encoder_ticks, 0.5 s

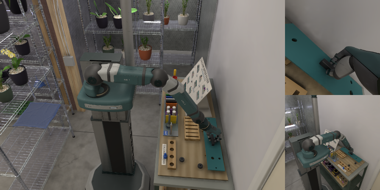R joints -90 85 60 -3 0, 47 695 63, 0 2 -100, 0 100 2, 11, tips 15 33 124, 22 59 125, 4 59 125. Torso joints 880. Base. Camera 1056 383 1236, -77 -10 -63, -10 99 -3
1026,3011,2735,2009,2049,11,15,33,124,22,59,125,4,59,125,880,0,0,2048

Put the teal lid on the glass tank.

1026,2866,2991,1899,2049,0,16,45,120,21,51,123,4,54,124,880,0,0,2048
